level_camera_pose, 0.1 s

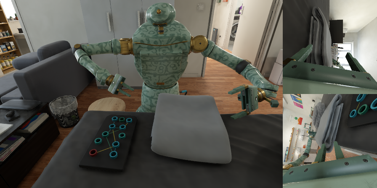R -83 401 774, 80 30 -52, -51 79 -33, 26. L 390 392 589, -92 12 -36, -20 -96 20, 110. Camera 1107, -2 47 88, 100 5 0
R479600444580530448449579467026 L597598397408512464480404520110

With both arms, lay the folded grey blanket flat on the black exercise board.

R479601448585525453460588475066 L596601397407508464486402513110
